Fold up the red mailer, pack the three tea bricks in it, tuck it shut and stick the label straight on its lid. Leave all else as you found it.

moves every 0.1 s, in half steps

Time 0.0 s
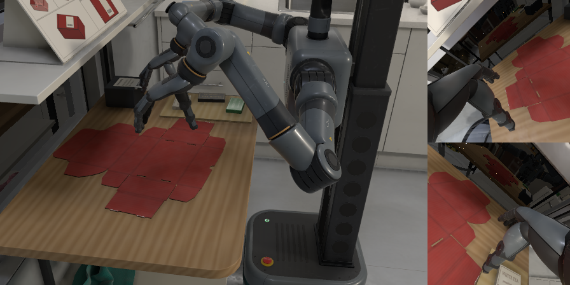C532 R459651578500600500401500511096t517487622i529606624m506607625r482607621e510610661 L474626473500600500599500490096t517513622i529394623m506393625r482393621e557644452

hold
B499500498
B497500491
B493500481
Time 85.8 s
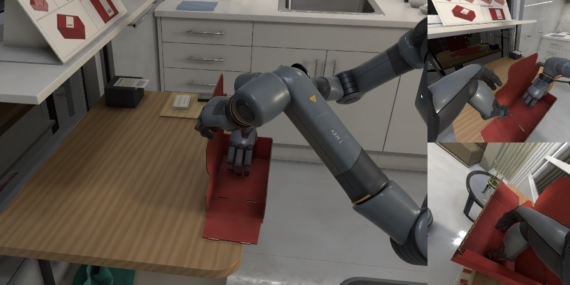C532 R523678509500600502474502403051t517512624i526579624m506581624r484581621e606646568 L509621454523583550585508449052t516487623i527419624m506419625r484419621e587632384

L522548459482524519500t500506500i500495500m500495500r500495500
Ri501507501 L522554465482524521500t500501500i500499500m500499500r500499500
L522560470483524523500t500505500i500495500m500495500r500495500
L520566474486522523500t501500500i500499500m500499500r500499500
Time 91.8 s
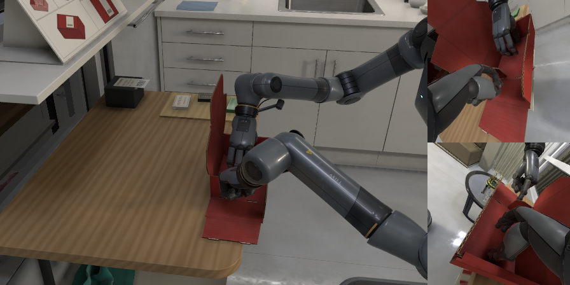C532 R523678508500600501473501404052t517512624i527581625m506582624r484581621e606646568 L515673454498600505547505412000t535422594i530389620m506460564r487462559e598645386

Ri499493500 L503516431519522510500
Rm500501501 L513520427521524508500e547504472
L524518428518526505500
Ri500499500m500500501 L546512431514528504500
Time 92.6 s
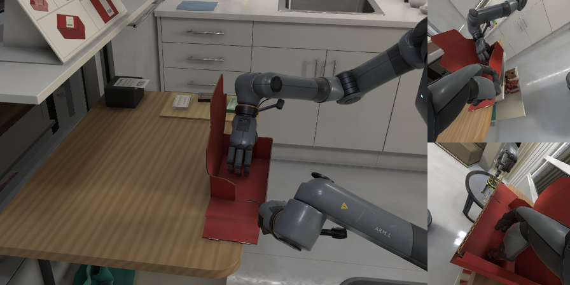C532 R523678508500600501473501404050t517512624i526576625m506583625r484581621e606646568 L534676432495597524515525404000t535422594i530390621m506460564r487462559e621644372

Ri500504500
Ri500504500m500498501 L498502501
Ri500505500m500497501
Ri500505500 L496504511
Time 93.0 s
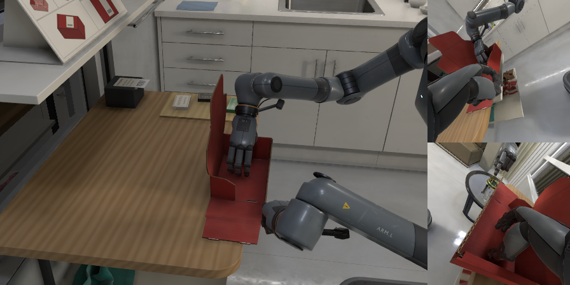C532 R523678508499600501474501404052t517512624i526579625m506583625r484581621e606646568 L536676431496597524513524404000t535422594i530390621m506460564r487462559e622643372

Ri500504500 L492506539
Ri500504500m500497500 L482506558
L463504549
Rm500497501 L447500531
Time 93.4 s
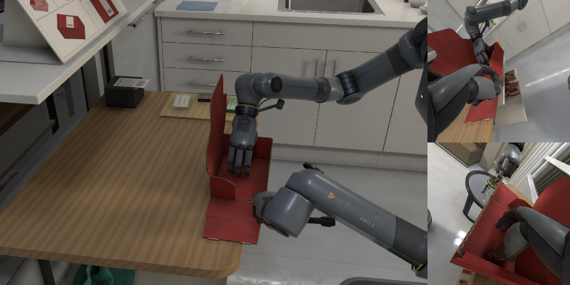C532 R523678508499600501474501404053t517512624i527582625m506583625r484581621e606646568 L532677441497597524513524404000t535422594i530390621m506460564r487462559e616645375

Rm500496501 L443498526499502498500
Ri500501501m500495501 L445498535498506494500
L449496545495512491500
Rm500496500 L460496554494518490500
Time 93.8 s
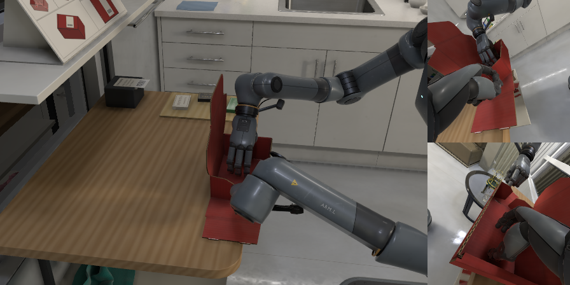C532 R523678508499600501474501404053t517512624i527582625m506582625r484581621e606646568 L520676449503598521507521403000t535422594i529391621m506460564r487462559e601644382

Ri500501500m500496500 L473496561492520488500i500499499
L489496563489520488500
L505498557489518488500i500498499
Rm500498500 L517500549491516489500
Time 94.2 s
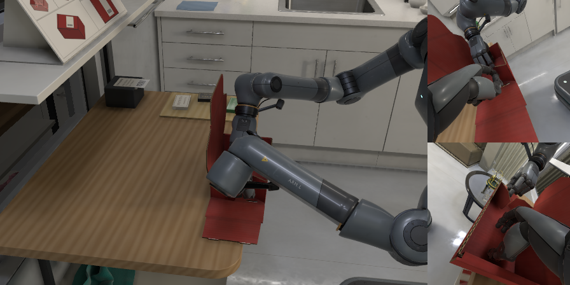C532 R523678508500600501474501404052t517512624i527582625m506580625r484581621e606646568 L519675460514598514495515401000t535422594i529392621m506460564r487462559e587640393

Ri500499500 L522500534495512494500
L523500520497506497500i500497499
L523502514
Ri500498500m500499500 L514502509500502497500
